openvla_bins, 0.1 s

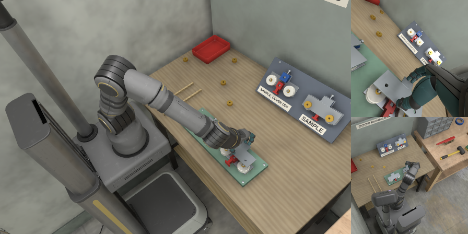R 224 102 937, 17 62 77, 81 -53 24, 51, tips 12 8 105, 18 70 106, 4 73 105. Base. Camera 891, -17 -61 -77

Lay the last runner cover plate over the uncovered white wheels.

127 129 128 128 128 128 113 128 128 128 128 128 128 128 128 128 128 128 128
